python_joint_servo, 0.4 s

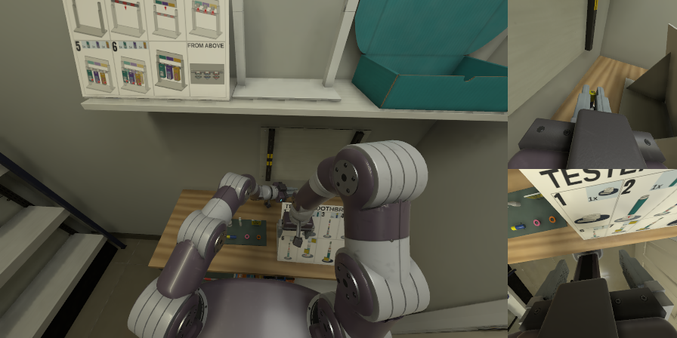R joints -12 16 10 134 0 20 13, 325 -132 1094, 0 0 -100, 0 -100 0, 94. L joints -21 70 12 68 -63 -56 25, 576 -182 1039, 30 -91 -29, -95 -30 -5, 13. Torso joints 856. Base. Camera 26 3 1736, 71 4 -70, 5 -100 0
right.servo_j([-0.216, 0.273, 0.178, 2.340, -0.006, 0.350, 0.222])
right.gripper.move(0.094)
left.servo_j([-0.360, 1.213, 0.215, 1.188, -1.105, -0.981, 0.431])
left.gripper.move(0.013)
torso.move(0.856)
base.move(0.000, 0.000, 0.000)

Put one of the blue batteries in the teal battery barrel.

right.servo_j([-0.215, 0.274, 0.178, 2.339, -0.002, 0.351, 0.218])
left.servo_j([-0.374, 1.295, 0.179, 1.102, -1.129, -1.006, 0.512])
left.gripper.move(0.000)
